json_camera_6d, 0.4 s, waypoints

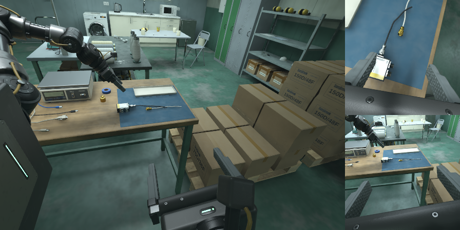R 25 87 300, -18 -42 89, 97 -21 10, 110. L -269 -153 886, 51 57 64, 41 50 -76, 84. Camera 587, 8 -81 -58
{"right": {"position": [0.025, 0.087, 0.300], "rotation": [-0.149, -0.881, -0.449, 0.971, -0.215, 0.100], "gripper": 0.110}, "left": {"position": [-0.269, -0.153, 0.886], "rotation": [0.757, -0.653, -0.024, 0.407, 0.500, -0.764], "gripper": 0.084}}

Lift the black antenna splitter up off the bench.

{"right": {"position": [0.025, 0.087, 0.300], "rotation": [-0.149, -0.881, -0.449, 0.971, -0.215, 0.101], "gripper": 0.110}, "left": {"position": [-0.310, -0.096, 0.959], "rotation": [0.895, -0.446, 0.021, 0.302, 0.569, -0.765], "gripper": 0.084}}
